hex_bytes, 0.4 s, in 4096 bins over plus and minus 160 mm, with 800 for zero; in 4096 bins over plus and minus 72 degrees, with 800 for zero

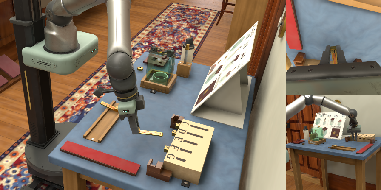R 23 638 790, 26 97 -3, 9 1 100, 15. Camera 1493, 4 54 84, 100 -7 0

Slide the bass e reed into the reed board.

6D18308E3863802974FFB
